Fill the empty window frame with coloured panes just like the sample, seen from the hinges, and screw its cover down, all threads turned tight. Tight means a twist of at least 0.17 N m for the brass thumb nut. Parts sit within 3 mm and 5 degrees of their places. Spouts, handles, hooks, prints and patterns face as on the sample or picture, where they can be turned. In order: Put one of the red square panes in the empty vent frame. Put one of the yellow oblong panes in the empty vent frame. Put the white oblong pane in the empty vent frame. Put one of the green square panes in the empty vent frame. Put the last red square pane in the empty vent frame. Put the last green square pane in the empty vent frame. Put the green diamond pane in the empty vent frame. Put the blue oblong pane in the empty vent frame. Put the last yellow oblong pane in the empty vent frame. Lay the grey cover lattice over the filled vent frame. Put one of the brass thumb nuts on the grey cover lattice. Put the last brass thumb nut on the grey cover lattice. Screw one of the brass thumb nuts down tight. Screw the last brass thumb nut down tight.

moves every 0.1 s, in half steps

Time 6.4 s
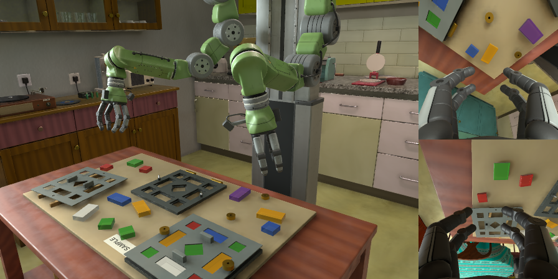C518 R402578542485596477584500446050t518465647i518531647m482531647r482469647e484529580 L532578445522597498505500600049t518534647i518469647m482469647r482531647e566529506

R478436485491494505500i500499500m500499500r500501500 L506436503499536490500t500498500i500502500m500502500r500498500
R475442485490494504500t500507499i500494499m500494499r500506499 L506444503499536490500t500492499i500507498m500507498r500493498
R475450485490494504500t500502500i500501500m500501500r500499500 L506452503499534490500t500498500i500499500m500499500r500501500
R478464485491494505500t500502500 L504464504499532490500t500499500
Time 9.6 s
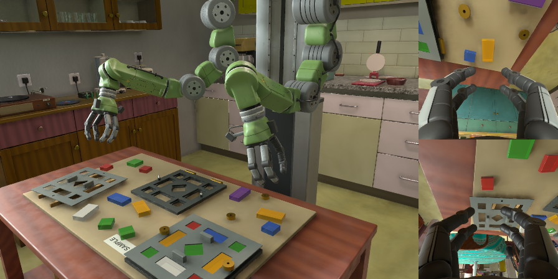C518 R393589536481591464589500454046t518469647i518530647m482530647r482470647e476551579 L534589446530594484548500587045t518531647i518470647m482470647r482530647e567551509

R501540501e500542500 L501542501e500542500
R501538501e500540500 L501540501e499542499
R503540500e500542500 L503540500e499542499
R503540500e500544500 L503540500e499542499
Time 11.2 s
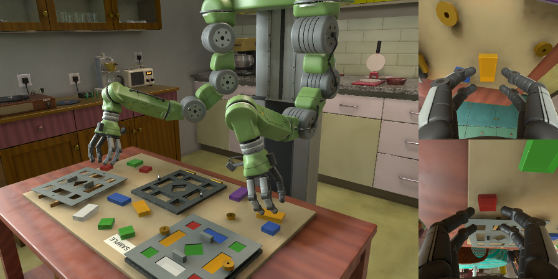C518 R392610536481591464588500453046t518469647i518530647m482530647r482470647e476572579 L534609446530594484548500587045t518531647i518470647m482470647r482530647e566572509

R500516500
R500518500t500503500i500497500m500497500r500503500
R500516500499500501500t500508500i500492500m500492500r500508500
R501514501t500512500i500489500m500489500r500511500
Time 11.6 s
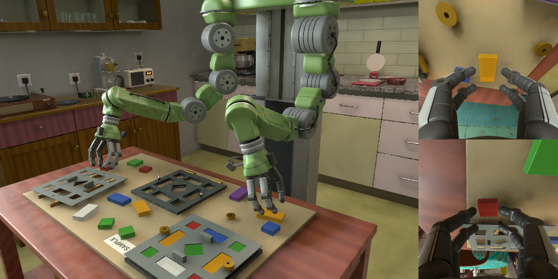C518 R392613536481591464588500453036t518474647i518526647m482526647r482474647e476573579 L533609446530594484548500587045t518531647i518470647m482470647r482530647e566572509

Rt500503499i500495499m500495499r500505499
Rt500506498i500489497m500490497r500510497
Rt500510496i500483494m500486495r500514495
Rt500508498i500489497m500492498r500508498
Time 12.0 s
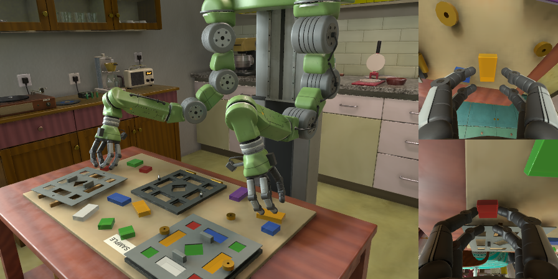C518 R392614536481591464588500453030t518476646i518523646m482513643r482487643e477574579 L534609446530594484548500587045t518531647i518470647m482470647r482530647e566572509

R501492501t500504499i500494499m500502501r500498501
R503482500
R507470496
R516466488500502500500
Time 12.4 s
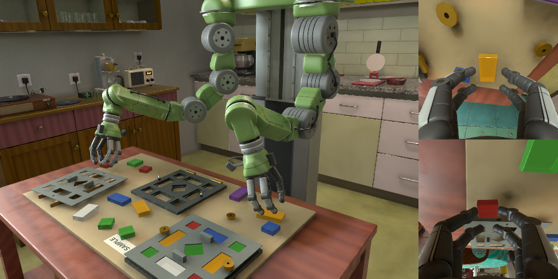C518 R393610535480591464588500452031t518476646i518523647m482516645r482484645e477573579 L533609446530594484548500587045t518531647i518470647m482470647r482530647e566572509

R533468471
R551478452500504500500
R570486431500506500500
R584494421499508499500
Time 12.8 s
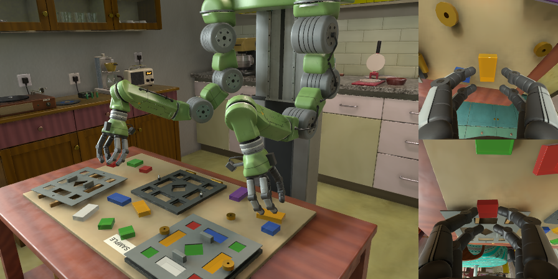C518 R405606523479591465586500449031t518476646i518523647m482517645r482483645e483573577 L533609446530594484548500587045t518531647i518470647m482470647r482530647e566572509

R590498415499508499500
R592498414500508500500t500505498i500492497m500498499r500502499
R592500414500506500500t500505499m500499500r500501500
R592500414499506499500t500504499i500494498m500501500r500499500
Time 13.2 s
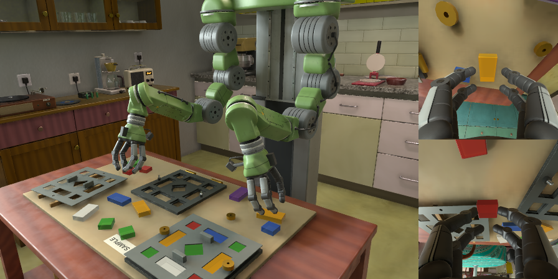C518 R424606504477591467583501444031t518476646i518523646m482516645r482484645e491574575 L534609446530594484548500587045t518531647i518470647m482470647r482530647e566572509

R592498414499508499500t500506499i500492498m500499500r500501500
R592500414499508499500t500505499i500493499m500500499r500500499
R592500414499506499500t500506498i500492498m500498499r500502499
R592498414499506499500t500507498i500489497m500497499r500503499
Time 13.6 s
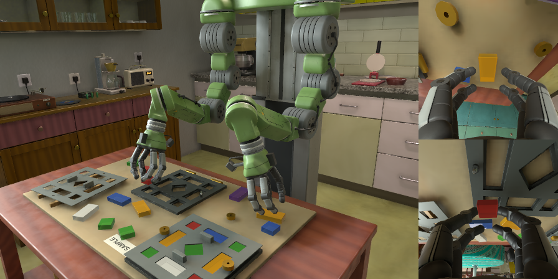C518 R444606485475591468579501439031t518476646i518523646m482515644r482485644e495573571 L534609446530594484548500587045t518531647i518470647m482470647r482530647e566572509

R589496414499508499500t500509497i500488496m500496499r500504499
R587498415499508499500t500509497i500486495m500495498r500505498
R582500423499506499500t500511497i500484495m500494498r500506498e510494447
R571504436500504500500
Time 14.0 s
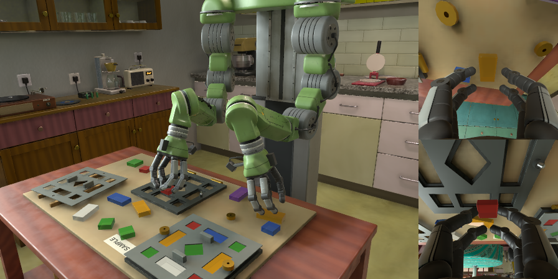C518 R462606468473591470576500435030t518477646i518523646m482509642r482491642e497570560 L534609446530594484549500587045t518531647i518470647m482470647r482530647e566572509

R551506455500504500500i500485495
R531506471t500509497i500486496m500501501r500499501
R513508490t500508497i500488496m500503501r500497501
R503506500t500504499i500493499m500508503r500492503
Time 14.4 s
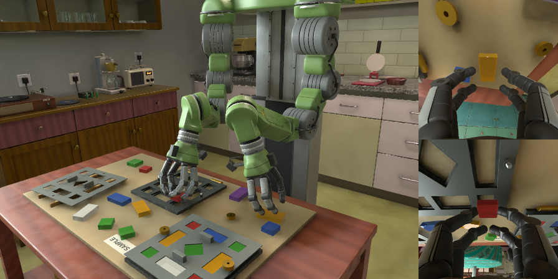C518 R467608462473591470575501434030t518476646i518523646m482510643r482490643e498570554 L534609446530594484548500587045t518531647i518470647m482470647r482530647e566572509

R500502503i500494499m500508503r500492503
Rm500506502r500494502
Ri500494498
hold
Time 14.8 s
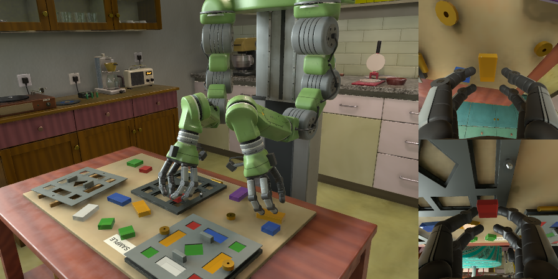C518 R467608462473591470575500434031t518476646i518523647m482517645r482483645e498570555 L534609446530594484548500587045t518531647i518470647m482470647r482530647e566572509

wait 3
R500500503
hold
hold
R500498503
hold
L500500503
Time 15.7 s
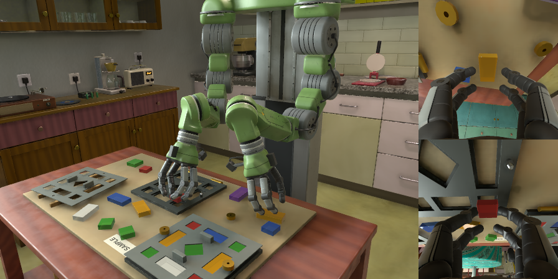C518 R467608462473591470575500434031t518476646i518523646m482517645r482483645e498570555 L534609446530594484548500587045t518531647i518470647m482470647r482530647e566572509

R499502501 L499504501
R497506500 L499510501497502500500
R497512500 L499514501e501504501
R499514501t500503499i500495499 L500518500t500497500i500503500m500503500r500497500e501502501
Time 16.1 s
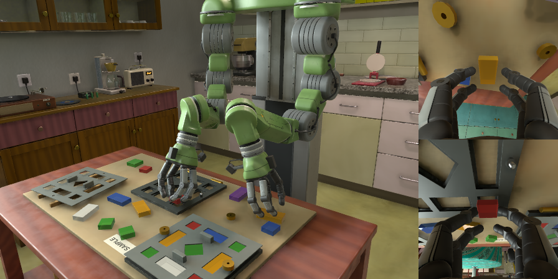C518 R467610462473591470575500434031t518476646i518523646m482517645r482483645e498570555 L533611446530594483549500587045t518531647i518470647m482470647r482530647e567573510

R500508503t500501500i500498500 L501516501t500492500i500508500m500508500r500492500e500500500
R500504503t500499500i500501500 L501512501t500494500i500505500m500505500r500495500e500502500
Rt500499500i500502500m500502500r500498500 L500504503t500496499i500507498m500507498r500493498e499500499
Rt500498500i500503500m500503500r500497500 Lt500492497i500513496m500512496r500488496e499500499
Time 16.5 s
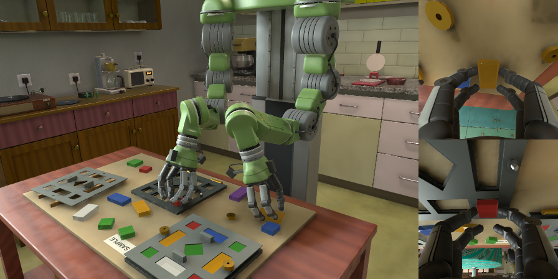C518 R466611462473591470575500434033t518474647i518524646m482517645r482483645e498570555 L533614445530594483549500587033t518524646i518475646m482476646r482524646e567573510

Rt500498500i500503500m500504500r500496500 Lt500488497i500518495m500517495r500483495
Rt500496500i500505500m500504500r500496500 Li500516495r500487496
R501496501t500496500i500505500 L500488500t500488497i500516495r500492498
R500490503t500496500i500505501e500502497 L499476501500502500500t500488496e497482497
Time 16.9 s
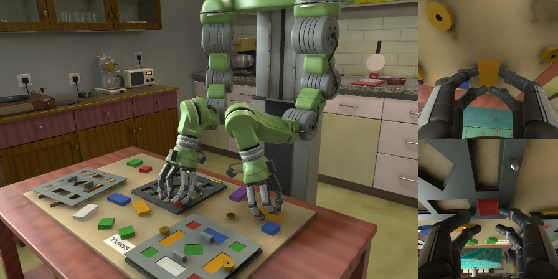C518 R466611462473591470575500434040t518471646i518528646m482522645r482478645e498570555 L533613445530594483549501587030t518523646i518477646m482492642r482508641e567573510

R497482503t500499500i500502501m500503501r500497501 L492464500500504500500r500499500
R490478501499498499500t500499500i500502500m500507501r500493501 L482458501500510500500
R470482498500494500500i500501500m500507501r500493501 L466460507500524500500
R446484493500490500500m500506501r500494501 L449470518500538500500
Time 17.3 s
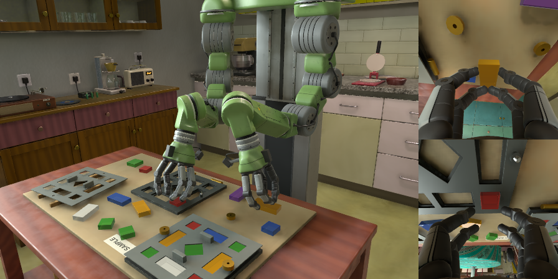C518 R463608462474591469576500435045t518469647i518530647m482527646r482473646e497570554 L529606446528594480557500582030t518523646i518477646m482492642r482507641e565568509

R418490489501484499500 L433482530500552500500
R394496484503480497500 L425494540500564500500
R380498484503478497500 L425498546500570500500
R377496484501476499500 L428500549500570500500
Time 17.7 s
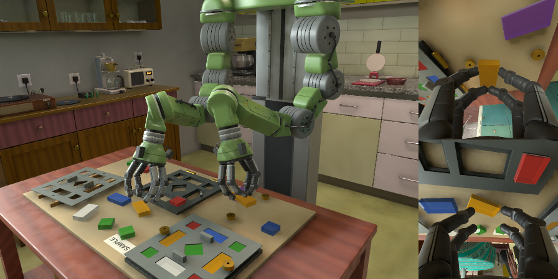C518 R442607458480593468584500446045t518469647i518531647m482530647r482470647e486566547 L513604453517594470587500549030t518523646i518477646m482492642r482507641e563572512

R379496482501476499500 L429498550500570500500
R380498484503478500500 L433500552500570500500
R384500485503478500500e454474475 L436498552501572501500e509484516
R396502486503480500500 L438498550501572501500
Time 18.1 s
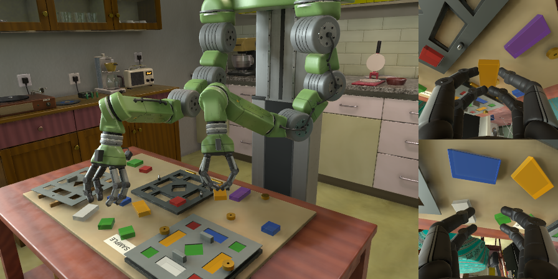C518 R417607455487593467592500462046t518469647i518531647m482530647r482470647e470558538 L498604464500594465600500499030t518523646i518477646m482492642r482507641e564573515

R420504488503484500500 L439498549500570500500
R445504491500490500500 L441500548500568500500
R473508498 L448500544500564500500
R492504500 L459504538500556500500
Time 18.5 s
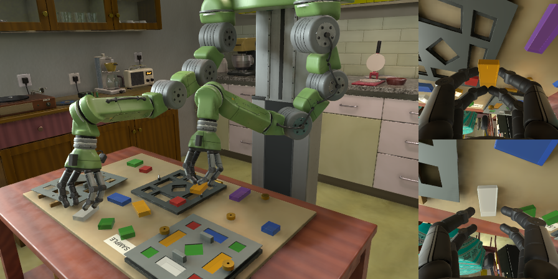C518 R404609453490594467595499469046t518469647i518531647m482530647r482470647e460548533 L485604474484594469587499451030t518523646i518477646m482492642r482507641e563573516

L472506529501540501500
L487508518501524501500
L497508508
L504506504
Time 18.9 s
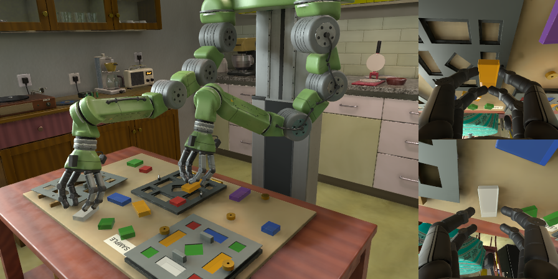C518 R404609453490594467595500469046t518469647i518531647m482530647r482470647e460548533 L480606478478594474575499434030t518523646i518477646m482492642r482507641e563574517

hold
hold
L501498501500502500500
hold
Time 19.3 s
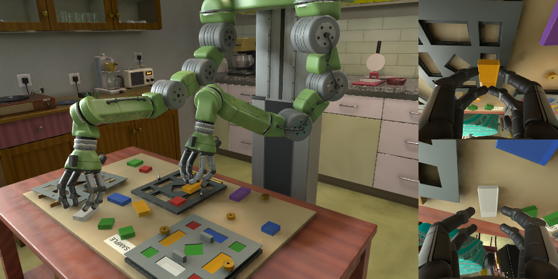C518 R404609453490594467595500469046t518469647i518531647m482530647r482470647e460549533 L481606478477594474575500434030t518523646i518477646m482492642r482507641e564575517

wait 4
R504496502
hold
R503498500
hold
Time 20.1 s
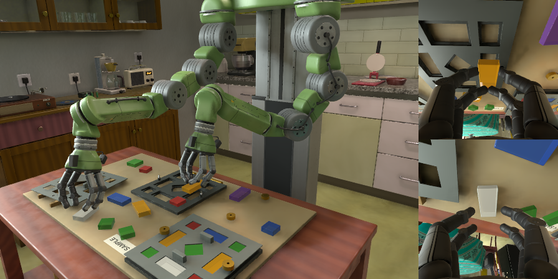C518 R404609452490594467595500469046t518469647i518531647m482530647r482470647e460549533 L481606478477594474575500433030t518523646i518477646m482492642r482507641e564575517

hold
L503506500496498504500
L501512499493498507500
R504502502 L504518499494498505500
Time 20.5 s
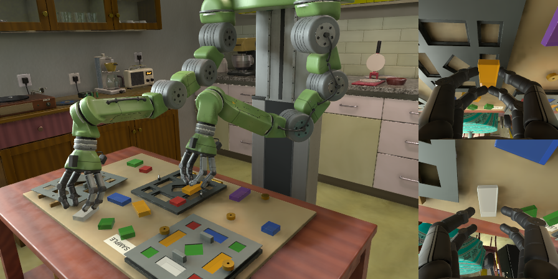C518 R404609452490594467595500469046t518469647i518531647m482530647r482470647e460548533 L481608478475593472575500434030t518523646i518477646m482492642r482507641e566576517

R504508502 L503522500t500491497i500512497
R504516502501498501500 L501520501499500501500t500497499i500504499
R503518500t500503500i500497500m500497500r500503500 L500510500t500501500i500499500m500499500r500501500
R503516500500500500500t500508500i500492500m500491500r500509500 L501504501t500501500i500499500m500498500r500502500
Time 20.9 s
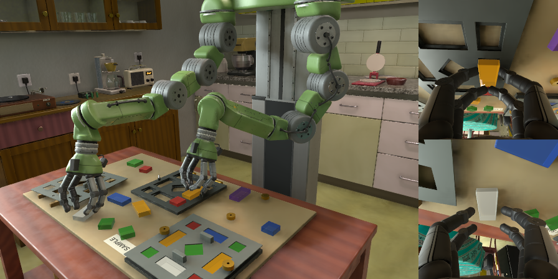C518 R404612452489594467595500470044t518470647i518530647m482530647r482470647e460549532 L481611478474592470575500434031t518524646i518476646m482492642r482508642e567577518

R501512501t500509500i500491500 Lt500502500i500498500m500497500r500503500
Rt500504499i500494498m500494498r500506498 Lt500503500i500497500m500497500r500503500
R501500501t500505498i500490497m500491497r500509497 L503502500t500506500i500494500m500492502r500508502
Rt500509497i500484495m500486495r500514495 L503496500t500506501i500493501m500486504r500514504
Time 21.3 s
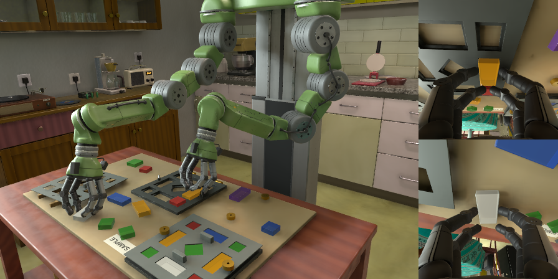C518 R404614452490594467595500470032t518476646i518524646m482520645r482480645e460549532 L481612478474592470575500434036t518527646i518474646m482488642r482512642e567577518

R501496501i500486496m500489496r500511496 L503488500t500506501i500492501m500486504r500514504
R501490501t500512496i500484495m500491497r500509497 L499478499t500501500i500497501m500489503r500511503
R503480503t500513496i500484495m500495499r500505499 L495470494t500501499i500498500m500491501r500509501
R508470506500496500500 L481472477499506501500t500499500i500501500m500494501r500506501
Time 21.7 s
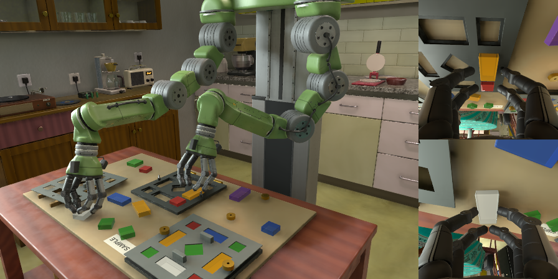C518 R404612452490594467595500470030t518477646i518523646m482508641r482492641e460549532 L480608477474592470575500434047t518531646i518468647m482473646r482527646e566576518

R518466508500490500500 L466480458499510501500
R536468515500478500500 L447490435500516500500
R559476524500464500500 L429496416500520500500m500499500r500501500
R582488535500450500500 L421496404499522501500
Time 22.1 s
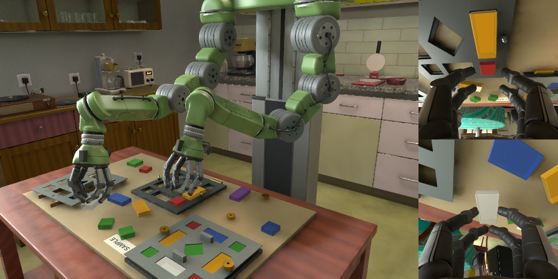C518 R412606455494594466599500485030t518477646i518523646m482507642r482493642e464554537 L469605464471592473568500426046t518531647i518469647m482470647r482530647e553573510

R599496541500440500500 L419496403499522501500e419474434
R608500544501434499500e541526538 L419496403499522501500e452488460
R608500544501434499500e540512534 L419498403500524503500
R609498543501434499500 L422498406499522501500
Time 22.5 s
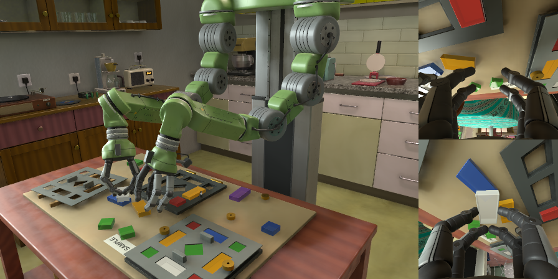C518 R433606464509594467595501530030t518477646i518523646m482507642r482493642e473561546 L450605443466592479554500416046t518531647i518469647m482469647r482531647e536566496

R606502543501434499500 L430504414499520501500
R596502538501438499500 L447512435499516501500
R584504534501448499500 L465512456497510503500
R562508525501462499500 L482512478
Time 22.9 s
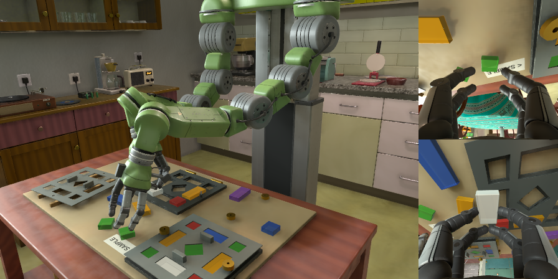C518 R454606472522594474574501567030t518477646i518523646m482507642r482493642e482565552 L438608428464592482544500410046t518531647i518469647m482469647r482531647e524553484

R539510515500476497500 L495508494499502501500
R521508508500488497500 L501506501
R508506503501496499500
hold
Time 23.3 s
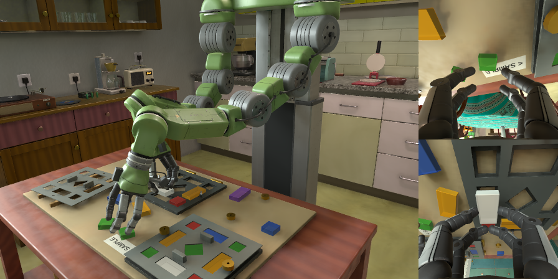C518 R459608474525594477566501575030t518477646i518523646m482507642r482493642e483566553 L437609427464592482543500410046t518531647i518469647m482469647r482531647e524552483

hold
hold
hold
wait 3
L503496503
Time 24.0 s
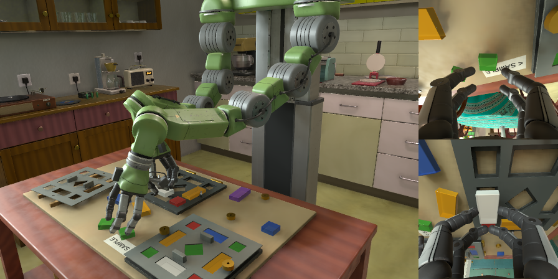C518 R459609474525594477566500575030t518477646i518523646m482507642r482493642e483566553 L437609427464591482543500410046t518531647i518469647m482469647r482531647e524552483

hold
hold
hold
R501502501 L501504501
R500508500 L503510503
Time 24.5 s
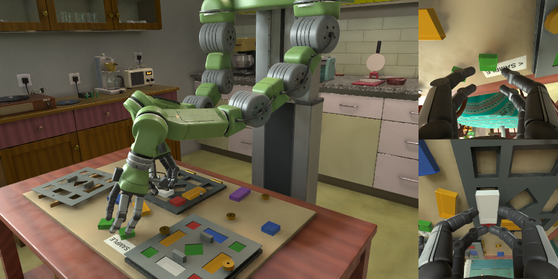C518 R459609474525594477566500575030t518477646i518523646m482507642r482493642e483566553 L437610428464591482543500410046t518531647i518469647m482469647r482531647e524552483

R501512499 L503516503
R503514500t500509498i500487497 L503518503t500497500i500503500m500503500r500497500
R503510503t500503499i500495499 L503514503t500491500i500509500m500508500r500492500
R501506501t500499500i500501500m500501500r500499500 L503510503t500489500i500512500m500512500r500488500
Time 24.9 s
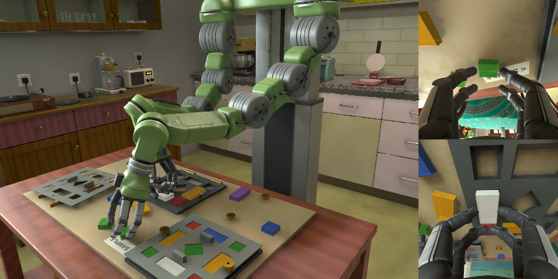C518 R459612474525594477566500575031t518476646i518523646m482507642r482493642e483567553 L437613428464591482543500410035t518525647i518474647m482474647r482526647e524553483

Rt500499500m500502500r500498500 L501504501t500496499i500506499m500506499r500494499
Rt500499500i500502500m500503500r500497500 Lt500493498i500510497m500510497r500490497
Rt500498499i500503500m500503500r500497500 Lt500489496i500516494m500513495r500487495
R501500501t500495500i500506501m500508502r500492502 Lt500489496
